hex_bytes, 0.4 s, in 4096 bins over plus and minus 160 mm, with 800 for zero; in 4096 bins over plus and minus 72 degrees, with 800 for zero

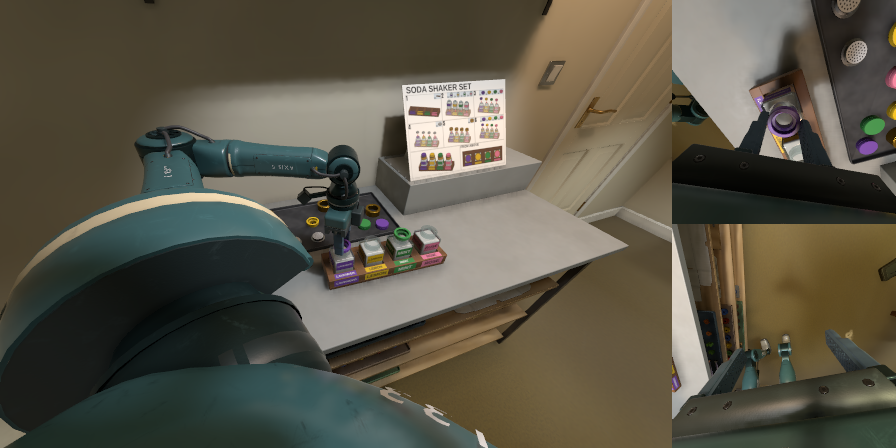R 522 233 26, 0 100 0, 59 0 -81, 110. L 16 397 399, 1 100 -1, 32 0 95, 42. Base. Head 54 40. Camera 513, 0 64 77, 100 0 0

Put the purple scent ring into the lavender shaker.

8008008008008008000007FF80080080580C801837800800800800800
